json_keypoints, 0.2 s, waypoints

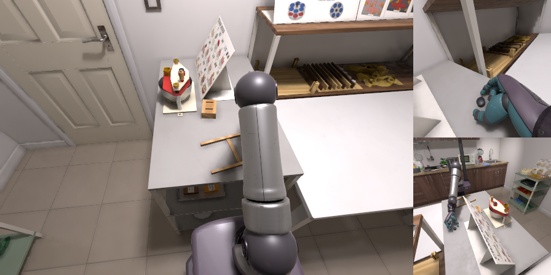R 789 -182 16, 69 27 -68, 40 -91 4, 24, tips 14 19 124, 15 72 125, 6 43 72, -10 40 65, -22 40 58. Base. Camera 18 145 634, 62 -7 -78, -11 -99 0
{"arm": {"points": [706.3, -214.6, 97.2, 779.8, -162.3, 15.1, 797.4, -202.4, 17.0], "thumb": [14.5, 19.1, 124.0], "index": [14.9, 72.3, 125.5], "middle": [6.3, 43.5, 72.0], "ring": [-9.8, 40.2, 64.9], "little": [-21.7, 39.9, 57.9]}, "base": [0.0, 0.0, 0.000]}

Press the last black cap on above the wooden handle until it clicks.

{"arm": {"points": [713.5, -217.3, 119.1, 778.9, -162.3, 32.1, 799.5, -201.6, 34.0], "thumb": [13.3, 19.6, 124.5], "index": [14.7, 71.6, 125.4], "middle": [6.3, 43.3, 73.3], "ring": [-9.8, 40.2, 65.3], "little": [-21.5, 40.0, 58.1]}, "base": [-0.1, 0.2, 0.000]}
